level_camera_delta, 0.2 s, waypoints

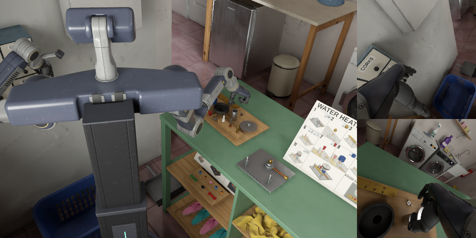R 325 1016 1360, -1 100 -1, 95 1 33, 25, tips 17 19 106, 16 74 108, 6 44 74, -10 40 66, -21 39 59. L -520 764 1153, 0 100 0, 18 0 -98, 96, tips 15 12 123, 21 -106 124, 4 -106 125, -13 -107 122, -28 -102 104. Base. Camera 1102, 1 64 77, 100 -2 0

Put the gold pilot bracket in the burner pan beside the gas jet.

R487509549501479500501t500500500i500500500m500500500r500500500l500500500 Lt500500500l500497498 B500500500
